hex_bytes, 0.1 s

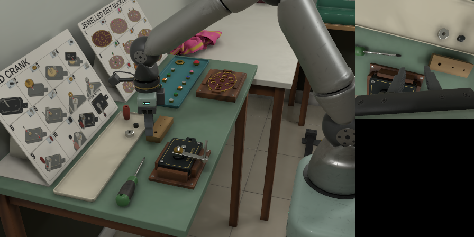R -87 648 1028, 1 100 0, -1 0 100, 38. Camera 729, -1 52 86, 100 1 0

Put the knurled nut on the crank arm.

89E8CB8607F67F57A8A67
